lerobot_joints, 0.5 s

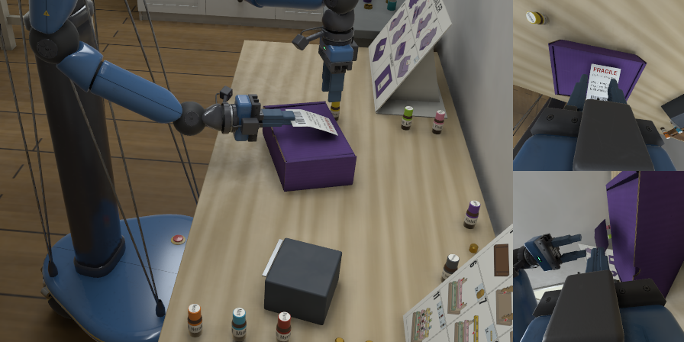R joints -13 -17 81 146 -25 -60, 472 -73 129, 89 44 -8, -7 -4 -100, 0. L joints -26 29 72 0 -101 52, 554 -10 178, 0 0 -100, 45 -89 0, 40. Torso joints 814. Base. Camera 716 -1265 851, -21 79 -58, 96 27 2
{"right_j1.pos": -12.8, "right_j2.pos": -17.1, "right_j3.pos": 80.9, "right_j4.pos": 146.2, "right_j5.pos": -25.1, "right_j6.pos": -59.9, "right_grip.pos": 0, "left_j1.pos": -25.5, "left_j2.pos": 28.7, "left_j3.pos": 72.2, "left_j4.pos": -0.1, "left_j5.pos": -100.9, "left_j6.pos": 52.0, "left_grip.pos": 42, "t1.pos": 814.3, "forward.pos": 0.0, "left.pos": 0.0, "turn_left.pos": 0.0}

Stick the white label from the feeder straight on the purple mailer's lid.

{"right_j1.pos": -12.3, "right_j2.pos": -16.3, "right_j3.pos": 78.4, "right_j4.pos": 146.7, "right_j5.pos": -26.9, "right_j6.pos": -60.8, "right_grip.pos": 0, "left_j1.pos": -26.4, "left_j2.pos": 29.5, "left_j3.pos": 68.0, "left_j4.pos": -0.1, "left_j5.pos": -97.6, "left_j6.pos": 52.9, "left_grip.pos": 42, "t1.pos": 814.2, "forward.pos": 0.0, "left.pos": 0.0, "turn_left.pos": 0.0}
